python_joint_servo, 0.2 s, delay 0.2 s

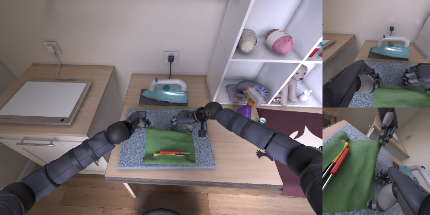R joints 43 34 -66 80 75 -45 -40, 545 -106 777, 7 -1 -100, 34 94 2, 61, tips 16 8 124, 21 84 125, 4 84 125, -13 85 122, -27 85 109. L joints 23 32 -52 108 8 -57 94, 526 63 847, 18 -56 -81, -94 -34 3, 0, tips 16 -41 125, 22 -52 126, 4 -48 125, -13 -47 122, -28 -49 109. Torso joints 742. Base. Head 0 50. Camera 126 0 1449, 64 0 -77, 0 -100 0
right.servo_j([0.759, 0.591, -1.145, 1.391, 1.303, -0.790, -0.706])
right.gripper.move(0.061)
right.move_thumb(0.016, 0.008, 0.124)
right.move_index(0.021, 0.084, 0.125)
right.move_middle(0.004, 0.084, 0.125)
right.move_ring(-0.013, 0.085, 0.122)
right.move_little(-0.027, 0.085, 0.109)
left.servo_j([0.406, 0.564, -0.905, 1.884, 0.141, -0.996, 1.637])
left.gripper.move(0.000)
left.move_thumb(0.016, -0.041, 0.125)
left.move_index(0.022, -0.052, 0.126)
left.move_middle(0.004, -0.048, 0.125)
left.move_ring(-0.013, -0.047, 0.122)
left.move_little(-0.028, -0.049, 0.109)
torso.move(0.742)
base.move(0.000, 0.000, 0.000)
head.move(0.000, 0.874)

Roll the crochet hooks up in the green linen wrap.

right.servo_j([0.756, 0.589, -1.132, 1.362, 1.406, -0.812, -0.871])
right.gripper.move(0.056)
right.move_thumb(0.015, 0.012, 0.124)
right.move_index(0.021, 0.082, 0.125)
right.move_middle(0.004, 0.083, 0.125)
right.move_ring(-0.013, 0.079, 0.122)
right.move_little(-0.027, 0.081, 0.109)
left.servo_j([0.415, 0.554, -0.910, 1.864, 0.147, -1.000, 1.629])
left.move_thumb(0.017, -0.057, 0.119)
left.move_index(0.020, -0.042, 0.122)
left.move_middle(0.005, -0.044, 0.123)
head.move(0.000, 0.872)
